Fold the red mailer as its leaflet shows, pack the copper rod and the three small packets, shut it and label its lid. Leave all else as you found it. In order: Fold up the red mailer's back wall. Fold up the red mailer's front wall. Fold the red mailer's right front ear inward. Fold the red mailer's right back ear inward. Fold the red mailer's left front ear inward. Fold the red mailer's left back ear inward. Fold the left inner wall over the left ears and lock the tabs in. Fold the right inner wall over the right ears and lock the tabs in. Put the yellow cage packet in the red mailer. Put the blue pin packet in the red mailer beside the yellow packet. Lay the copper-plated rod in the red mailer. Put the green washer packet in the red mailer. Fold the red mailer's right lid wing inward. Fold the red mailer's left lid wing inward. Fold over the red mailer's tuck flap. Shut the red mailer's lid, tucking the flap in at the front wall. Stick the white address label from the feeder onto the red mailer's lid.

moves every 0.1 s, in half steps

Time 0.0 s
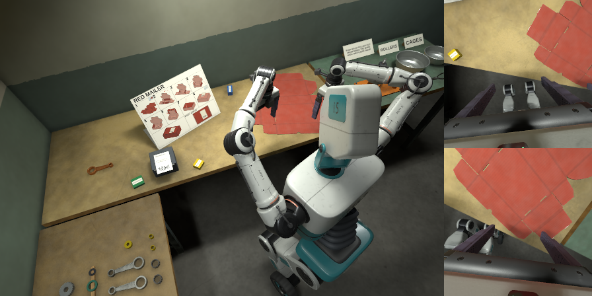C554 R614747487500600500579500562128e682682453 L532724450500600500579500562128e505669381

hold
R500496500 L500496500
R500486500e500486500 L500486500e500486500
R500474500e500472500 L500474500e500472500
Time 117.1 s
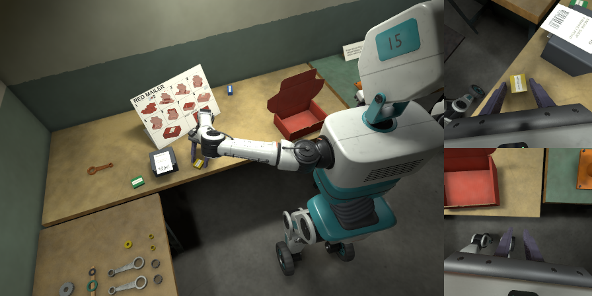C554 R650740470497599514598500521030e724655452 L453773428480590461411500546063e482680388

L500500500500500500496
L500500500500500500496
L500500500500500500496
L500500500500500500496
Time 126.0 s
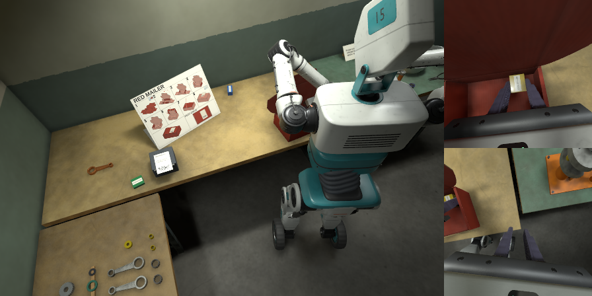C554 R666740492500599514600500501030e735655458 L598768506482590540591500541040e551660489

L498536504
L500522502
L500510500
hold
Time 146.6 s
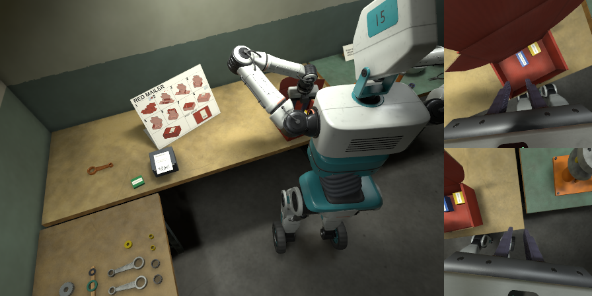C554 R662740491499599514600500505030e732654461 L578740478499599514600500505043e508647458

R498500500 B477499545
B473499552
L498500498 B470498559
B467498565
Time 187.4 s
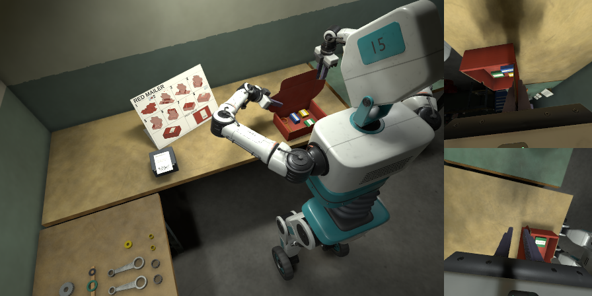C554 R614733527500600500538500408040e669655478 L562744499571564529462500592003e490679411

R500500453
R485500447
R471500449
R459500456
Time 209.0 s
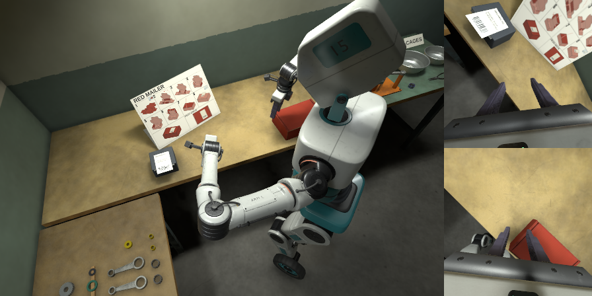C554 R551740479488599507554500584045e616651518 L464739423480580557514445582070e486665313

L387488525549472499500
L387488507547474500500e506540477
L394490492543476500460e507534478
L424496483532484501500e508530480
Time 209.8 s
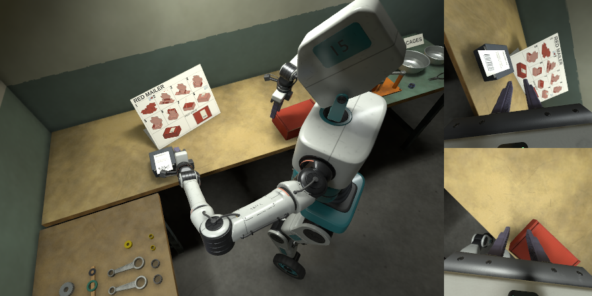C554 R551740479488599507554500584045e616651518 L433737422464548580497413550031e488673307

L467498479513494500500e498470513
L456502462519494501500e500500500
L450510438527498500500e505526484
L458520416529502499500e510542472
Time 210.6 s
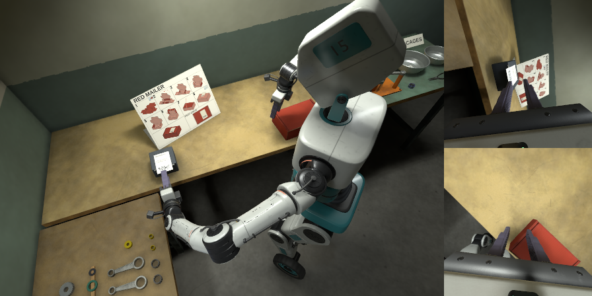C554 R551740479488599507554500584045e616651518 L420744397467523591494403522030e490681303

L498538496e495534512
L497526511e495526512
L497512508e498512505
Le500506500
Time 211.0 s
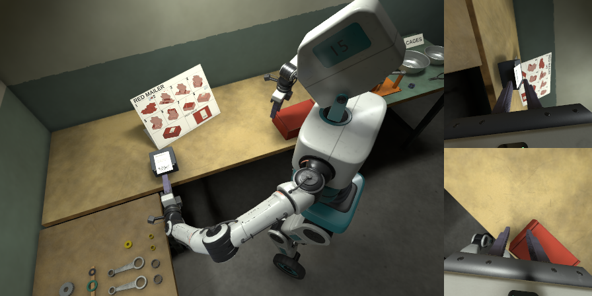C554 R551740479488599507554500584045e616651518 L420751396469520593494402519030e489687305

L498502501
hold
L500500500
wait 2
L498502501
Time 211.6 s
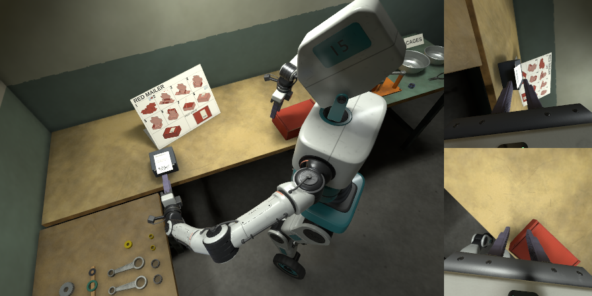C554 R551740479488599507554500584045e616651518 L420751396468521593494402520030e489687305

L495508512
L495514525
L493520535499500498500
L490518537
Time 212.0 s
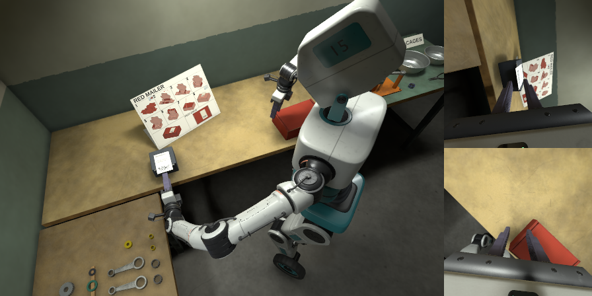C554 R551740479488599507554500584045e616651518 L419754400469521593493402520030e487689309

L491512534500498500500
L491506530
L491504527
L489500526
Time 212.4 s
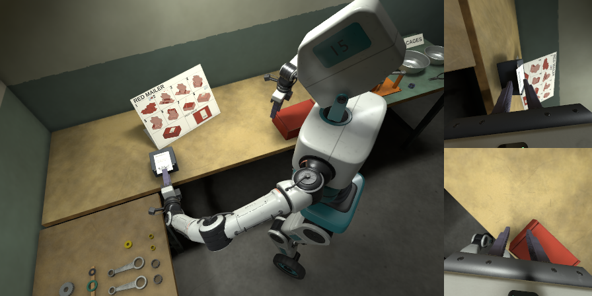C554 R551740479488599507554500584045e616651518 L417756408468521592493402520030e485692314

L490500523
L494500519
L497500511
hold
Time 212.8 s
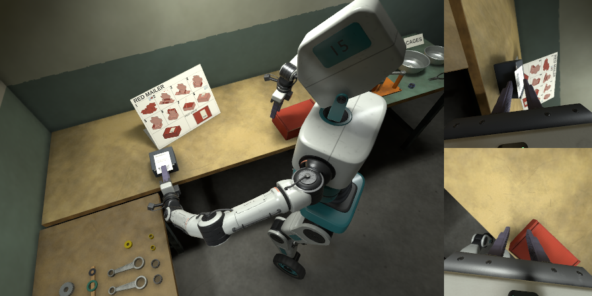C554 R551740479488599507554500584045e616651518 L415756412468521592493402520030e484692317

hold
L500500500500500500493
hold
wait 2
L502500499500500500493
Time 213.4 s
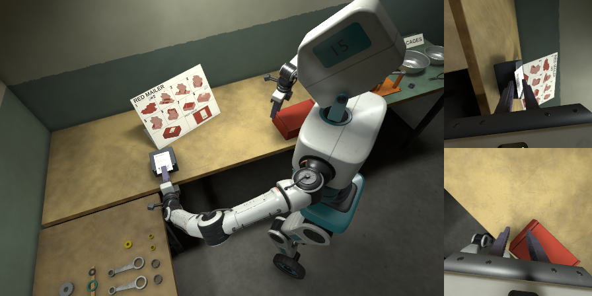C554 R551740479488599507554500584045e616651518 L415756412468521592493402520017e484692318

hold
L500500500500500500493
hold
L500500500500500500497
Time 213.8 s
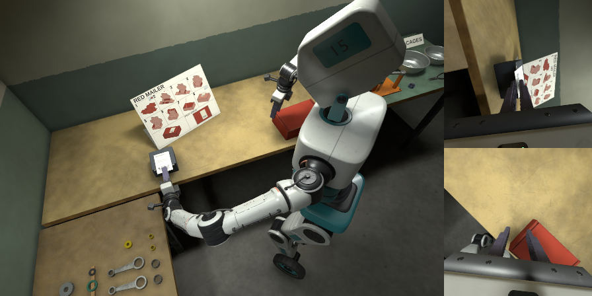C554 R551740479488599507554500584045e616651518 L415756412468521592493402520003e484692317

hold
L500502500500500500497
hold
hold
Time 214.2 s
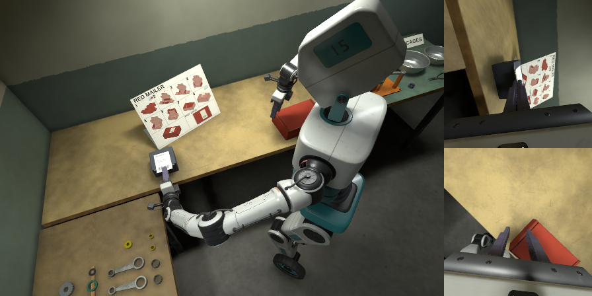C554 R551740479488599507554500584045e616651518 L415755412468519593494402518000e484692317

hold
hold
L501502497
L501492497
L502480495
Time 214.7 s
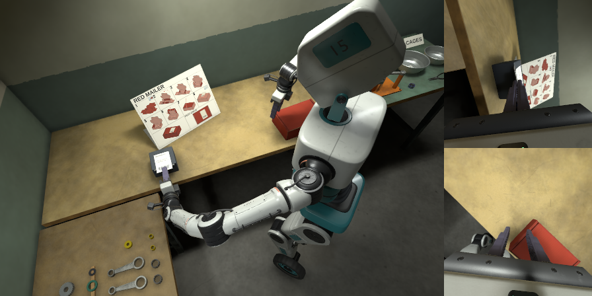C554 R551740479488599507554500584045e616651518 L415754412468520592493402519000e484692317

L503470492
L504456487
L505442484
L505436479
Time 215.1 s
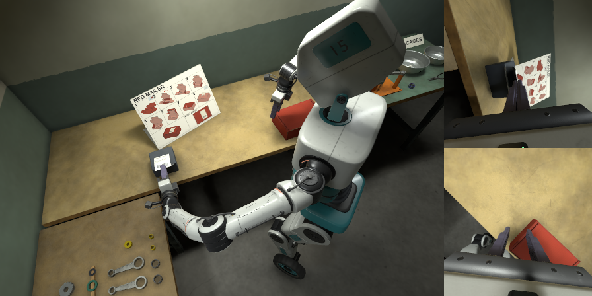C554 R551740479488599507554500584045e616651518 L416745409467521592493402520000e486686310

L507436478
L508440480
L506450486
L503472492
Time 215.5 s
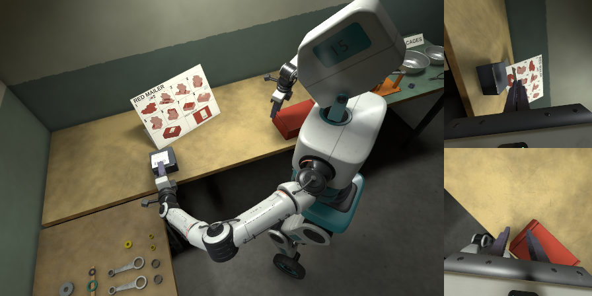C554 R551740479488599507554500584045e616651518 L418732405467521592493402520000e490679303

L501492497
hold
hold
hold
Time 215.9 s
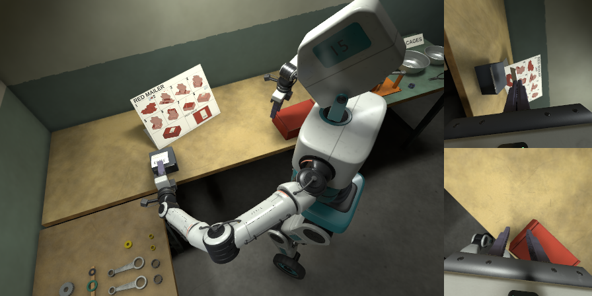C554 R551740479488599507554500584045e616651518 L418731404468521592493402520000e490678302

hold
hold
L498500501
hold
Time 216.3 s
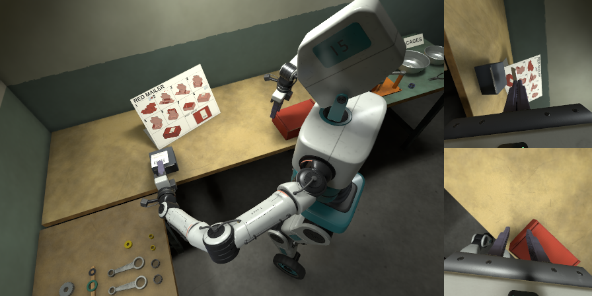C554 R551740479488599507554500584045e616651518 L418731405468521592493402520000e490678302

hold
hold
B500500502
B499500508
B497500516
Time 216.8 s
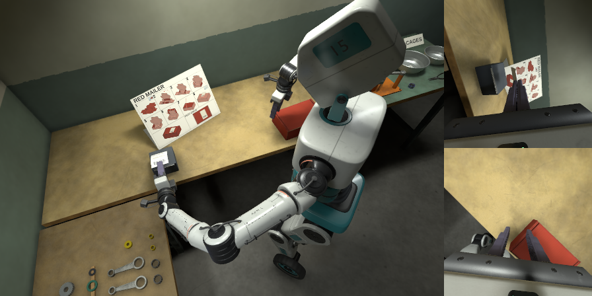C554 R550740478488599507553500585045e615651518 L417731403467521592493402520000e491678301

L500500500 B496500525
L501500497 B495500534
B494500542
R499500498 B493500549
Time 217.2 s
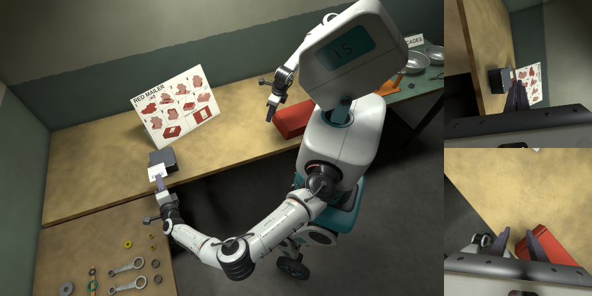C554 R544740472487599506545500589045e604651518 L419731384458521588491402519000e502678290

L499498498 B492499556
B491499562
R498500501 B490499567
L502500500 B489500572
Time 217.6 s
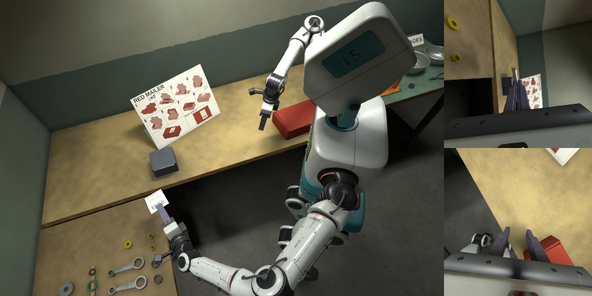C554 R532740459487599504527500596045e583651515 L426731349442521579488402517000e525678272

L502500498 B489500576
B489499578
B489499580
B488499581
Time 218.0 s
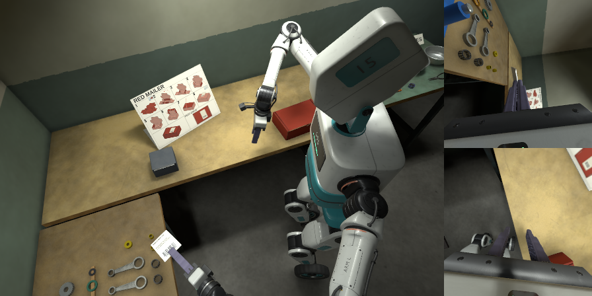C554 R522740439486599500504500600045e558651505 L445731307425521563484402513000e560678256

B488499582
B488499581
B489499578
R500500500 B489499575
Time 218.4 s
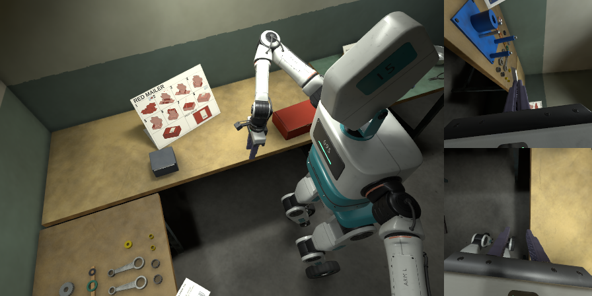C554 R517740416487599497479500598045e535651489 L474731269412521543481402509000e598678248

B490499572
B490499567
B491500562
L499500502 B492500556
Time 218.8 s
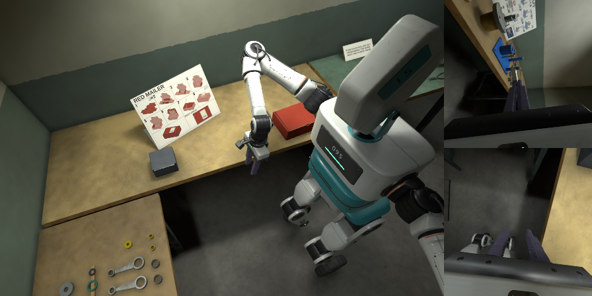C554 R517740397487599494459500591045e520651472 L506731244405521524480402505000e631678249

B493500549
R499500502 L497500501 B494500541
B495500533
L497500500 B496500525
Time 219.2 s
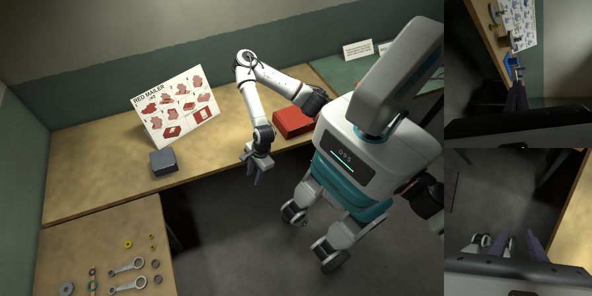C554 R519740385488599493448500585045e512651460 L528731232403521511479402502000e651678253

B498500517
R500500503 L496500502 B499500508
B497500499
B490500490
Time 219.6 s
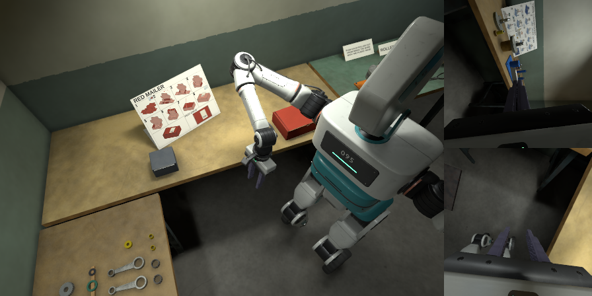C554 R519740382488599492445500584045e511651458 L532731230403521508479402502000e655678255

B480500481
B470500472
L502498504 B462501465
L500498503 B455502458
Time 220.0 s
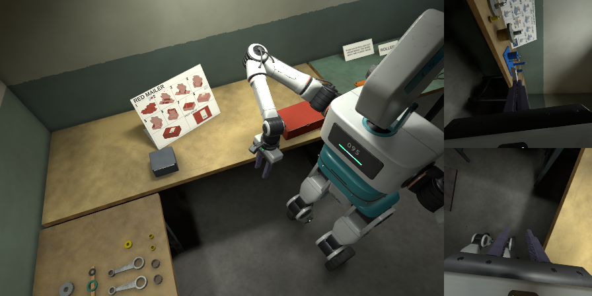C554 R529740397488599493452500588045e527651473 L530731244404521516479402503000e655678259

R502500501 B448503451
L500498500 B442503445
B438503441
B434503439
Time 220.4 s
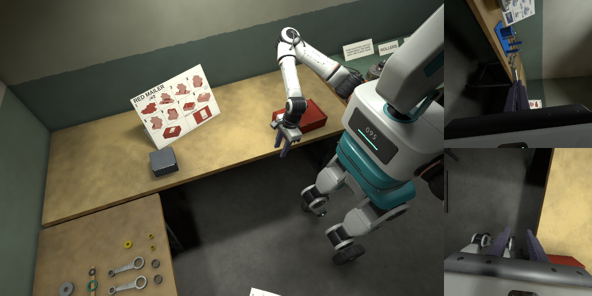C554 R554740424487599495467500594045e563651499 L529731273407521532480402507000e655678267

B432504437
R502498501 L502500501 B432504435
B433504436
B434504438
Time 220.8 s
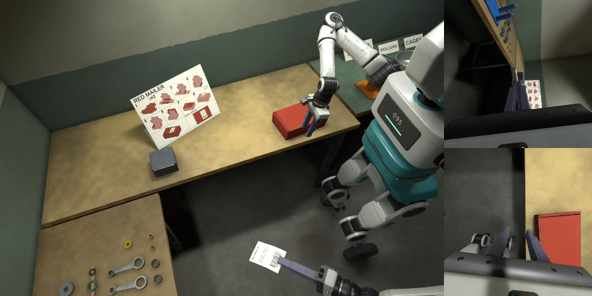C554 R584740448486599497484500599045e613651523 L534731303414521547482402510000e657679277

B437504441
B442503445
B448503450
L498502498 B454502456
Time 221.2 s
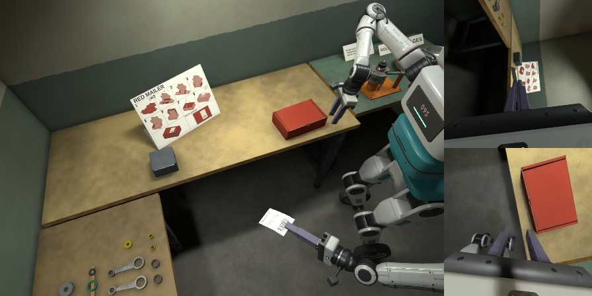C554 R619740466486599500501500600045e658652534 L544731332424521561484402513000e660679284

R498500498 B461501463
B470501472
B479501480
R496502498 L498502498 B488500488
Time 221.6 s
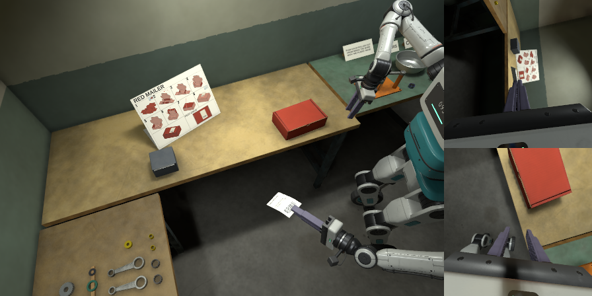C554 R642739474486599501512500599045e683651537 L553731349431521569485402515000e662679288

L500502496
hold
hold
hold
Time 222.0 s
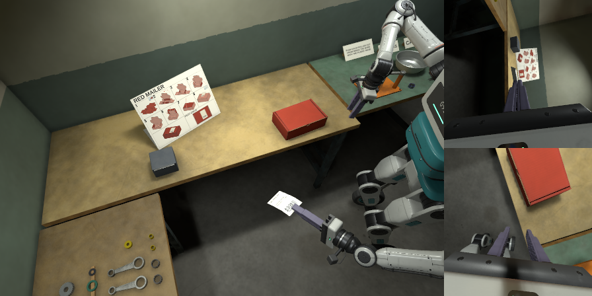C554 R643740474486599502513500599045e685651537 L553731350431521570485402515000e663678289

hold
L509500530500502500500
L520500561498506500500
L527498587498508498500
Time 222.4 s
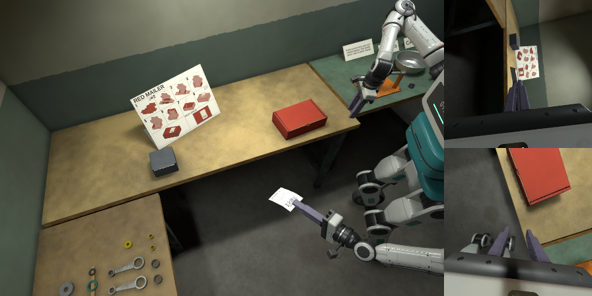C554 R643740474486599502513500599045e685651537 L555731356433521571486402516000e663679289

L532496601498508498500
L534498607498508498500
L536498609498510498500
L536498609498510498500
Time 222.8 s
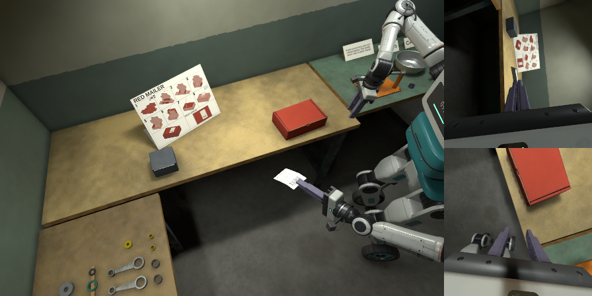C554 R643740474486599502513500599045e685651537 L563730379438523575485403518000e660681291

L534498607498508500500
L534498605498508500500
L534498603498510498500
L534498607500510498500
